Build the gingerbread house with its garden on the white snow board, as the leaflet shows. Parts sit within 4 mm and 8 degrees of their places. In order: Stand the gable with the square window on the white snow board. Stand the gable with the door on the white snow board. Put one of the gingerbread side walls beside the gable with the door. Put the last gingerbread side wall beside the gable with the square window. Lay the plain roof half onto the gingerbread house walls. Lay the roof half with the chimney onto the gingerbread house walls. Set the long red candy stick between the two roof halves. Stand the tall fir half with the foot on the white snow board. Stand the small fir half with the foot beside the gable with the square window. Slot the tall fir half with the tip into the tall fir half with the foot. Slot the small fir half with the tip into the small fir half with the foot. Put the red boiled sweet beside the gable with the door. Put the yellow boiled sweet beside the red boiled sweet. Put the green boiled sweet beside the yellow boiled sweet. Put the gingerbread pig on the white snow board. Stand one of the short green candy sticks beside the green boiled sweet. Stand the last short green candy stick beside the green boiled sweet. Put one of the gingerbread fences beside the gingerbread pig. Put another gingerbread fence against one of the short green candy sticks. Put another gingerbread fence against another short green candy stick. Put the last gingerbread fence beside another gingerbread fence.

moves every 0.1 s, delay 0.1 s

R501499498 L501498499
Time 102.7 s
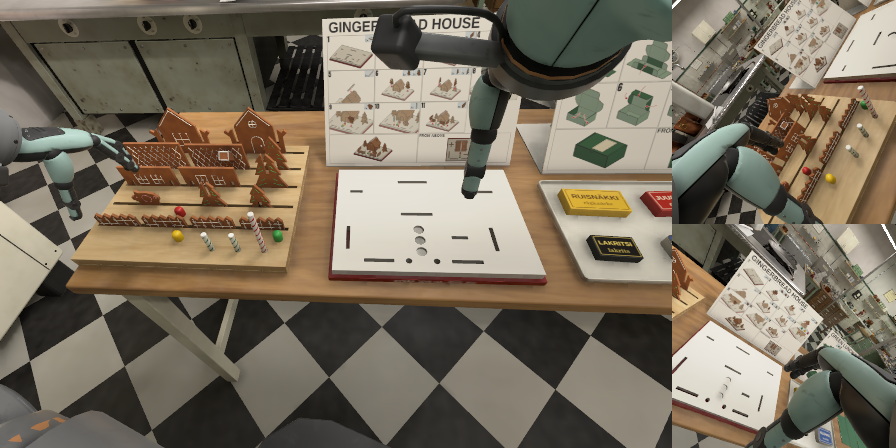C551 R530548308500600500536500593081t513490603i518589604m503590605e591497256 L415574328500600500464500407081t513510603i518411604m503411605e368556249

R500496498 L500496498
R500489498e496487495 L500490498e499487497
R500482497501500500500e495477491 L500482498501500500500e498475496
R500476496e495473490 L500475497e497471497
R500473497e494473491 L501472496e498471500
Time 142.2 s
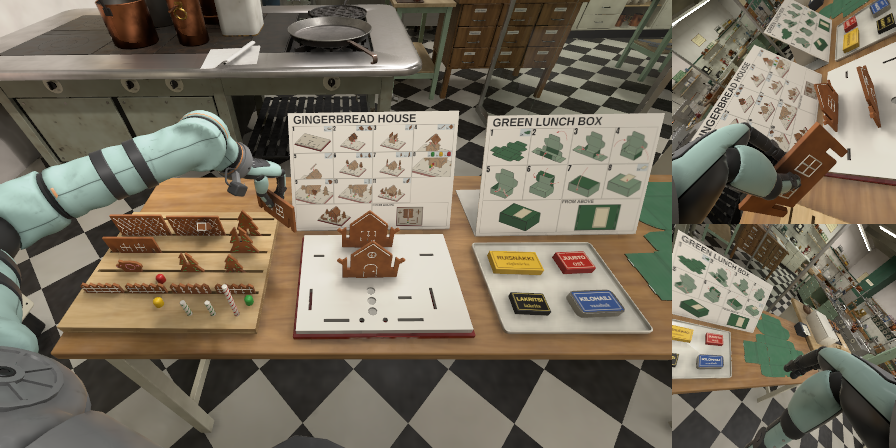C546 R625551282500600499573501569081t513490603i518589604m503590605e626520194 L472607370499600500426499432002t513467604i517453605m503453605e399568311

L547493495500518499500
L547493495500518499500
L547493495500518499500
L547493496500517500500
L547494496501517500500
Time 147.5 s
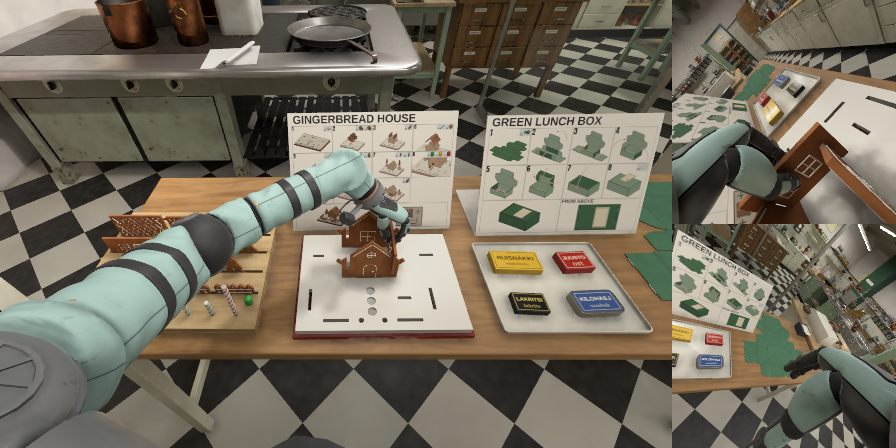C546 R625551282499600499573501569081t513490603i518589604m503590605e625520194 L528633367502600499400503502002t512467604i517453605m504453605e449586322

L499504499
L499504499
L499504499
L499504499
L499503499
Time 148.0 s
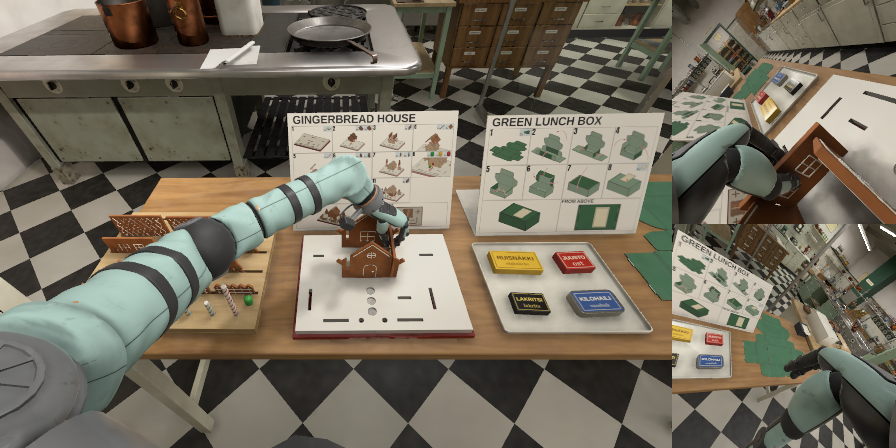C546 R625551282499600499573501569081t513490603i518589604m503590605e625520194 L528636367502600499400502502002t512467604i517453605m504453605e450588321

L499503499
L498504500
L498504500
L499504499
L499503499
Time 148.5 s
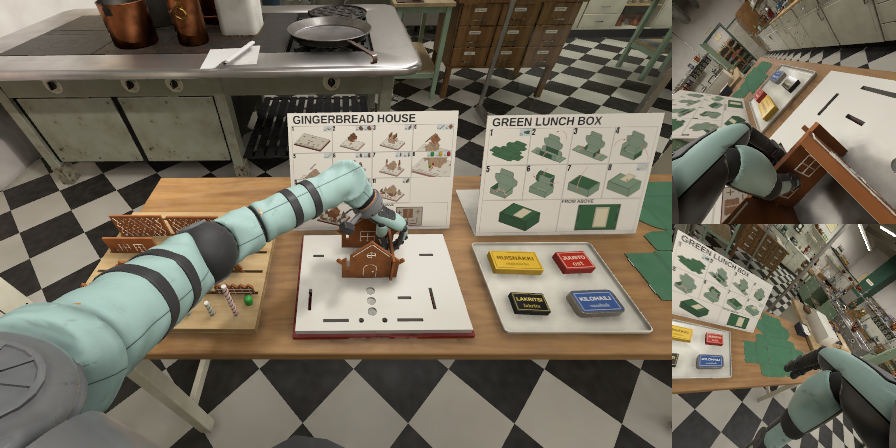C546 R625551282499600499573501569081t513490603i518589604m503590605e625520194 L528639367502600499400503502002t512467604i517453605m504453605e451589321

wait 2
Lt501495499i500504499m500502499
Lt501500500i500501500m500501500
Lt500501500i500499500m500499500
Lt500501500i500498500m500498500
Lt500502500i500498500m500497500
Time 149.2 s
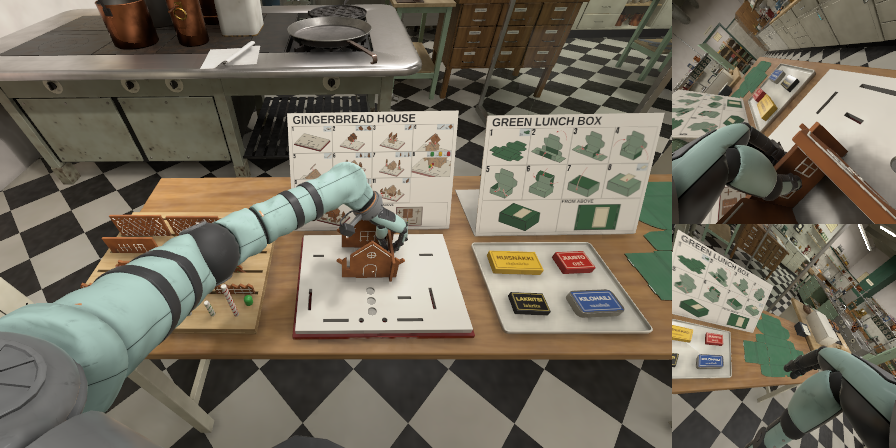C546 R625551282499600499573501569081t513490603i518589604m503590605e625520194 L528640367502600499400502502005t513469605i517452606m504452605e451589321

Lt500503500i500497500m500497500
Lt500504500i500497500m500497500
hold
hold
hold
hold
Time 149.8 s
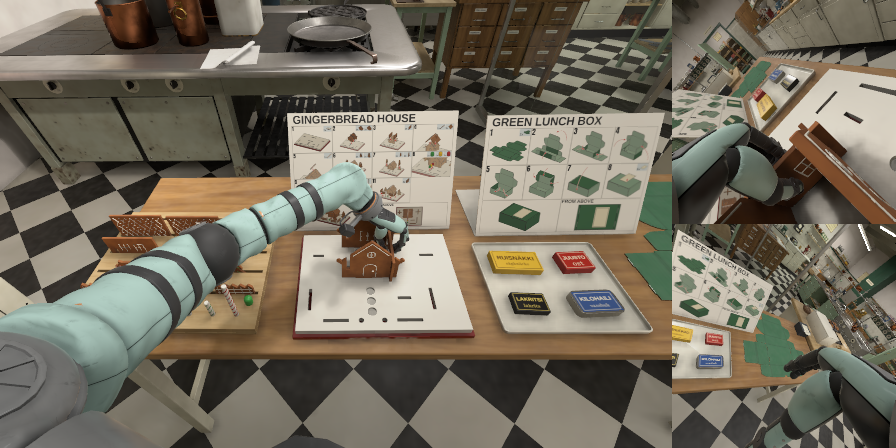C546 R625551282499600499573501569081t513490603i518589604m503590605e625520194 L528640367502600499400502502013t512473605i517448606m504448605e451589320

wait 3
L499491499t500504500i500496500m500496500
L499483499
L499478499
L498475499499500500500
L493471499499499500500
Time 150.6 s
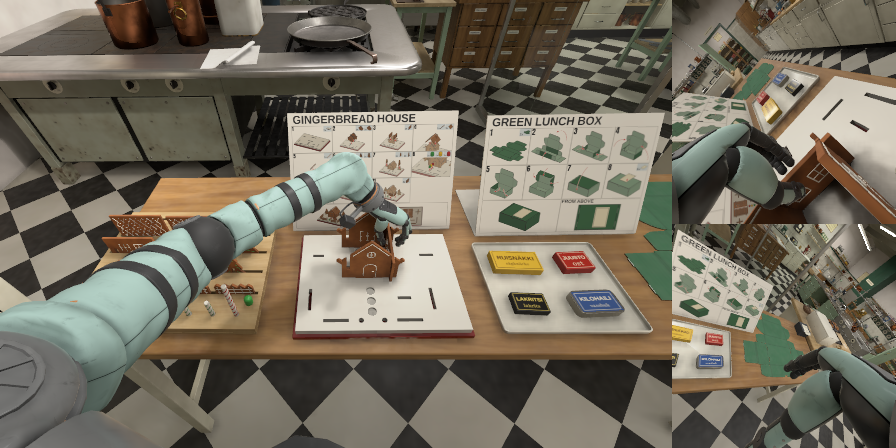C546 R625551282499600499573501569081t513490603i518589604m503590605e625520194 L528631367502600499400502502020t512477605i517444606m504444606e449586322

L485468501500496500500
L470472501500492500500
L457480502499488500500
L450490502499486500500
L447497502500485500500
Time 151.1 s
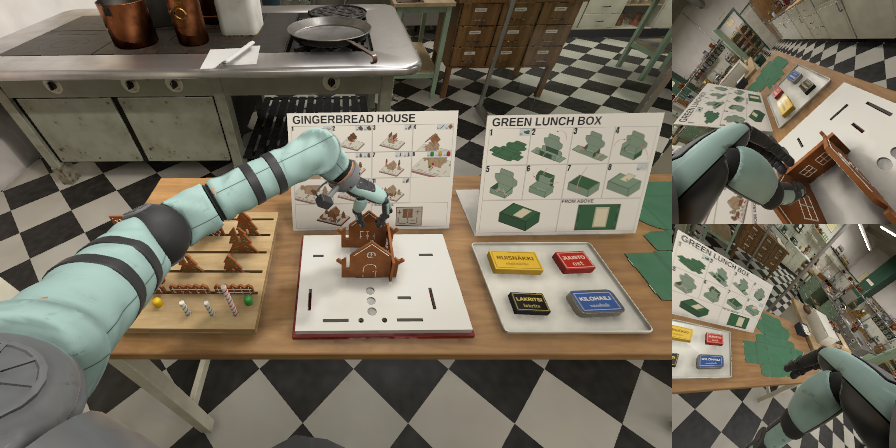C546 R625551282499600499573501569081t513490603i518589604m503590605e625520194 L511619368502600499401502484021t512477605i517444606m504444606e429582322

L447501502499485500500
L447502502499485500500
L447502502499485500500
L448502503500485501500
L448502503500485501500
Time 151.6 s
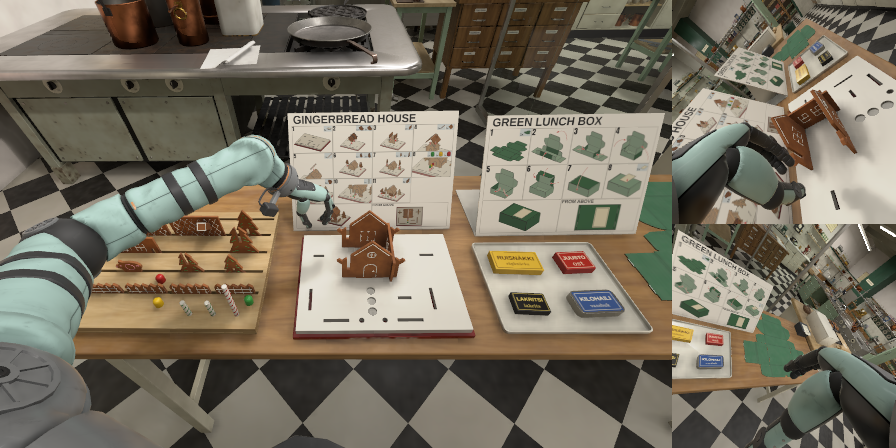C546 R625551282499600499573501569081t513490603i518589604m503590605e625520194 L482621369502600500410502456021t512477605i517444606m504444606e405579312

L448502502499485501500
L448501501499485500500
L448501502500485500500
L449502502500485501500e477489478
L449502502500485501500
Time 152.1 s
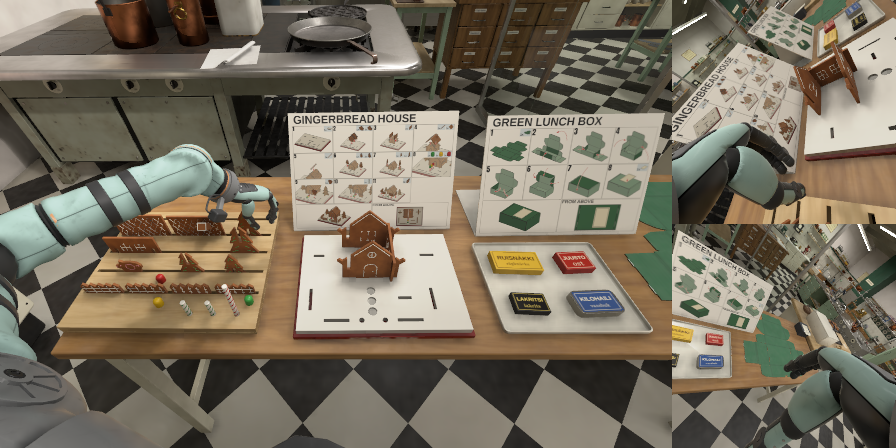C546 R625551282499600499573501569081t513490603i518589604m503590605e626520194 L453622371502600500427501432021t512477605i517444606m504444606e389572299

L448501502500485501500
L448501502500485501500
L449502502500485501500
L449502502500485501500
L449501502500485501500
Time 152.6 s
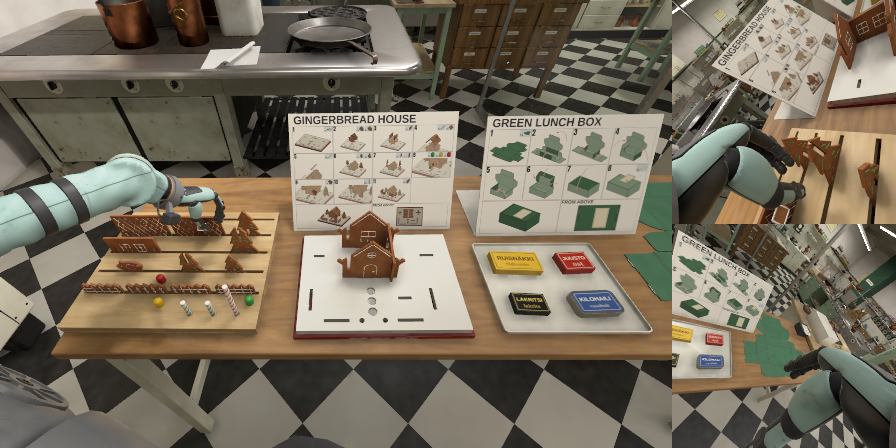C546 R625551282499600499573501569081t513490603i518589604m503590605e626520194 L424624372501600500450501413021t512477605i517444606m504444606e380563289

L449501502500485501500
L448501502500485501500
L448501502500485501500
L449502502500485501500
L451503502500485501500
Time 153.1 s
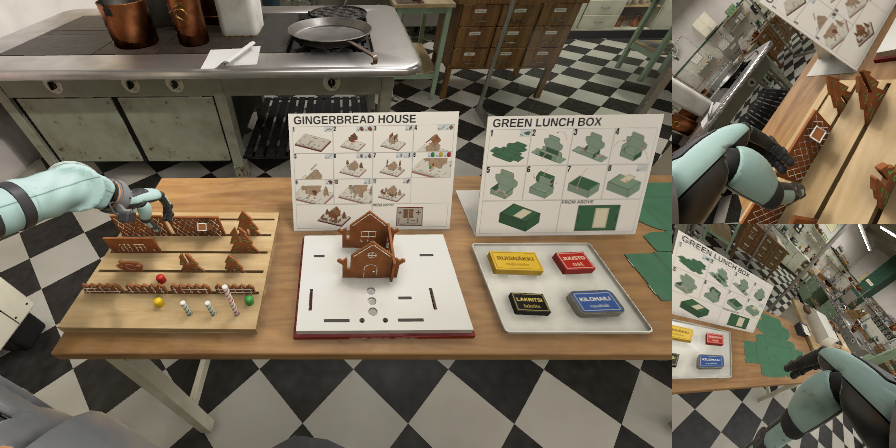C546 R625552282499600499573501569081t513490603i518589604m503590605e626520194 L396626374501600500477500403021t512477605i517444606m504444606e377558284

L453505502500486501500
L457509501500487501500
L467515501500490501500
L478521500500493501500
L489524499
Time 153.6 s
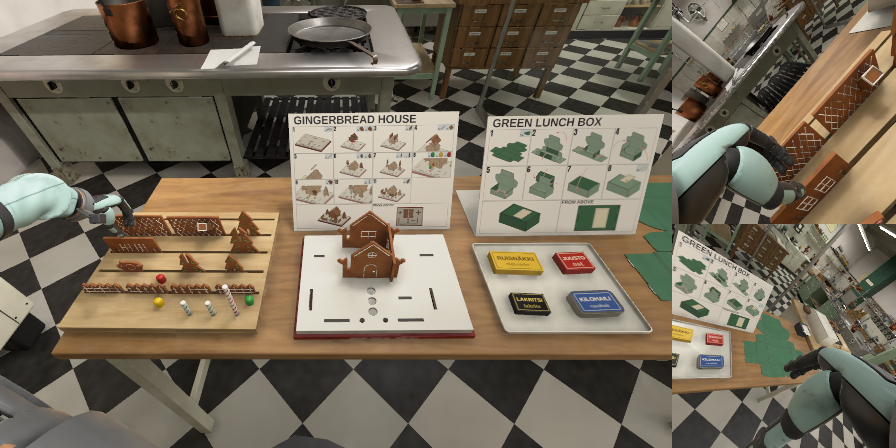C546 R625551282499600499573501569081t513490603i518589604m503590605e626520194 L375633375501600499498499400021t512477605i517444606m504444606e378565283

L498523499
L501521500
L501518499
L501510499
hold
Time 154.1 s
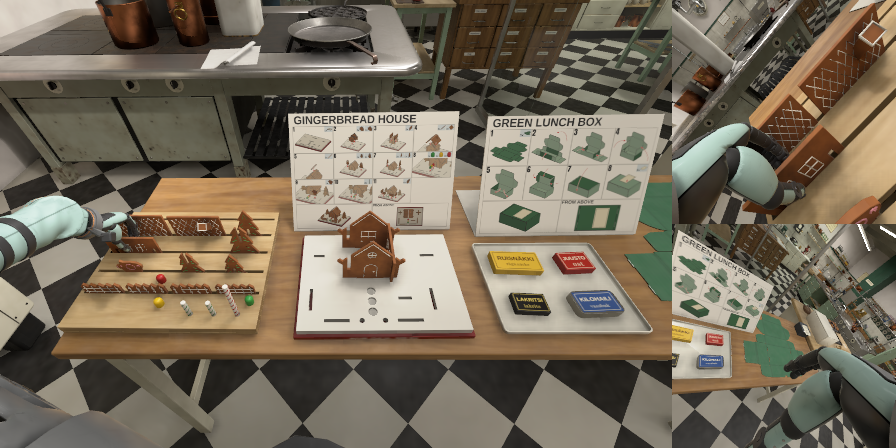C546 R625551282499600499573501569081t513490603i518589604m503590605e626520194 L374644375500600499498499400021t512477605i517444606m504444606e381573285

hold
hold
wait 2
L502497499
hold
hold
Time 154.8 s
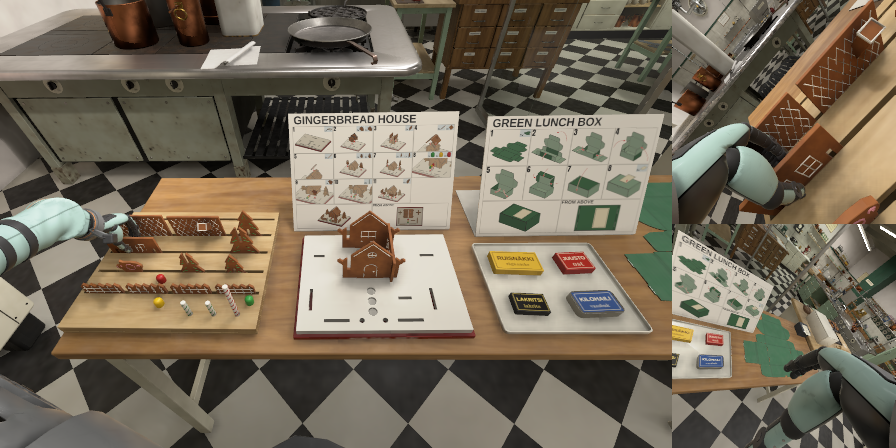C546 R625551282500600499573501569081t513490603i518589604m503590605e626520194 L375644375500600500499500400021t512477605i517444606m504444606e381573285

hold
Lt500493500i500507500m500506500
hold
Lt500493500i500507500m500506500
Lt500494499i500507499m500506499
Lt500494500i500507500m500506500
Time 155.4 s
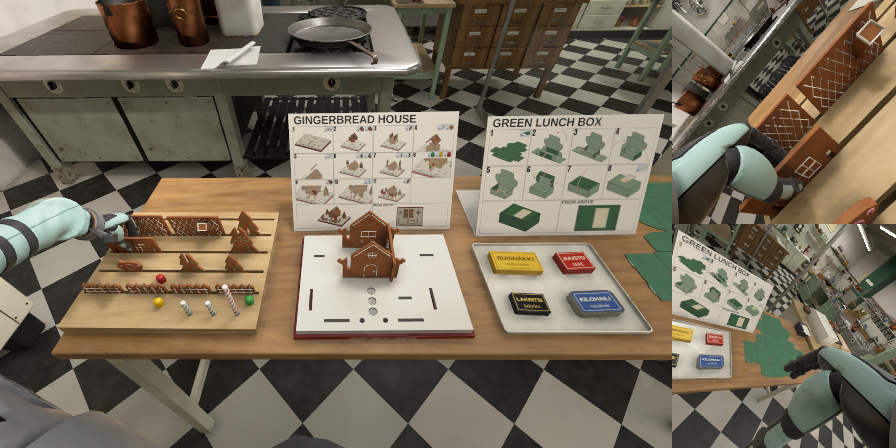C546 R625551282499600499573501569081t513490603i518589604m503590605e626520194 L375644375500600500498500400007t512470605i517451606m504450606e381573285

Lm500505500
Lt501498499i500503499m500500499
Lt501493497i500505498m500501499
Lt501488495i499507497m500502498
Lt501487495i499508496
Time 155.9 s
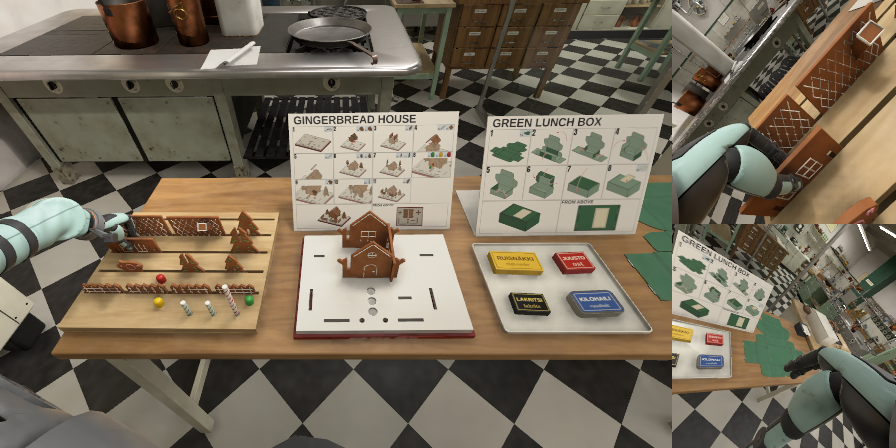C546 R625551282499600499573501569081t513490603i518589604m503590605e626520194 L375644375500600500498500400003t513469605i518454606m504453605e381573285

hold
Lt501489496m500503498
hold
hold
L500487499
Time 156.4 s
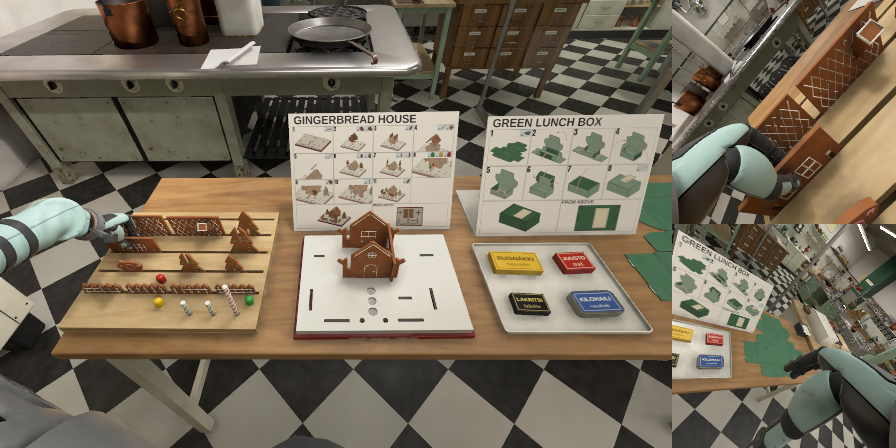C546 R625551282499600499573501569081t513490603i518589604m503590605e626520194 L375644375500600500498500400002t512468604i517454605m504453605e381573285

L501475499
L503465498
L507459498500502500500
L519458498500507500500
L532460497500511500500
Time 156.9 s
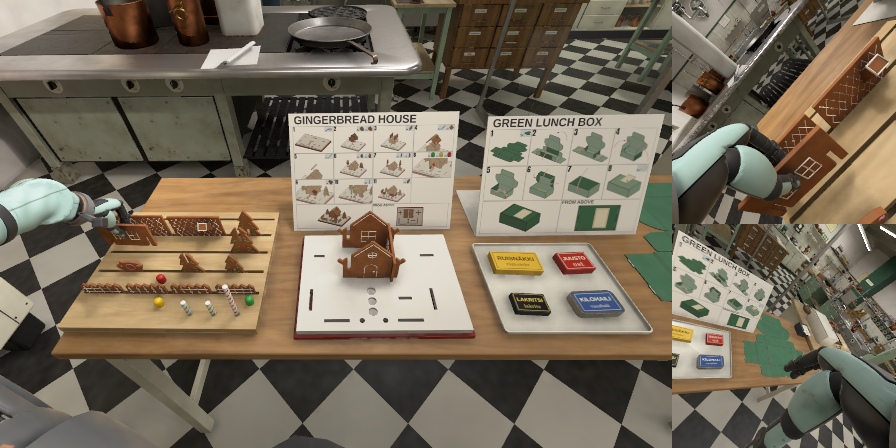C546 R625551282500600499573501569081t513490603i518589604m503590605e626520194 L377629375500600500496500400002t512468604i517454605m503453605e377559282

L543469496500514499500
L550480496500517499500
L553488496500518499500
L554491496500519499500
L554492496500519499500
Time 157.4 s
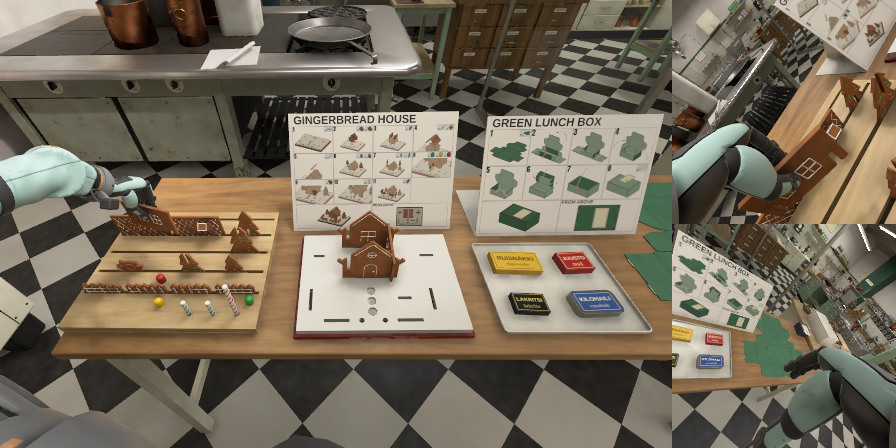C546 R625552282500600499573501569081t513490603i518589604m503590605e626520194 L402617373500600500467500406002t512468604i517454605m503453605e377553284

L554493496500519500500
L554493496500519500500
L554492495499518499500
L554492495499518499500
L554493495500519499500
